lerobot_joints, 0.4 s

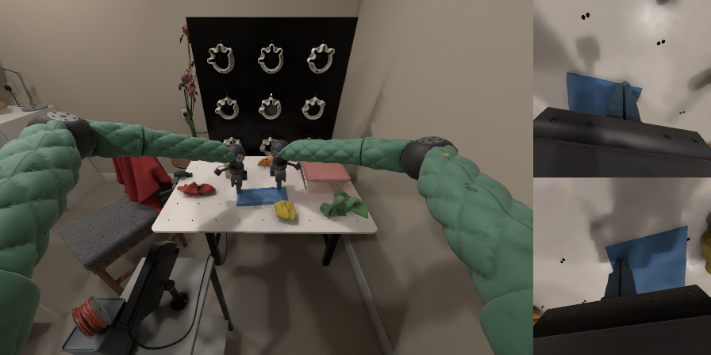R joints 87 21 -106 76 -89 73 140, 903 -31 19, 0 0 -100, -100 -9 0, 1. L joints 96 32 -119 87 -83 64 148, 864 164 17, 0 0 -100, 100 9 0, 2. Torso joints 643. Base. Head 2 36. Camera 154 4 636, 80 3 -60, 4 -100 0
{"right_j1.pos": 87.5, "right_j2.pos": 21.0, "right_j3.pos": -105.5, "right_j4.pos": 76.1, "right_j5.pos": -88.9, "right_j6.pos": 73.2, "right_j7.pos": 140.1, "right_grip.pos": 1, "left_j1.pos": 96.1, "left_j2.pos": 31.8, "left_j3.pos": -118.9, "left_j4.pos": 87.1, "left_j5.pos": -83.4, "left_j6.pos": 64.3, "left_j7.pos": 147.6, "left_grip.pos": 2, "t1.pos": 642.5, "forward.pos": 0.0, "left.pos": 0.0, "turn_left.pos": 0.0, "pan.pos": 2.0, "tilt.pos": 36.1}

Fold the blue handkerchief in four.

{"right_j1.pos": 88.4, "right_j2.pos": 21.6, "right_j3.pos": -105.2, "right_j4.pos": 77.2, "right_j5.pos": -88.6, "right_j6.pos": 74.0, "right_j7.pos": 140.4, "right_grip.pos": 0, "left_j1.pos": 96.1, "left_j2.pos": 31.6, "left_j3.pos": -118.8, "left_j4.pos": 87.0, "left_j5.pos": -83.4, "left_j6.pos": 64.4, "left_j7.pos": 147.8, "left_grip.pos": 3, "t1.pos": 642.6, "forward.pos": 0.0, "left.pos": 0.0, "turn_left.pos": 0.0, "pan.pos": 1.9, "tilt.pos": 36.0}
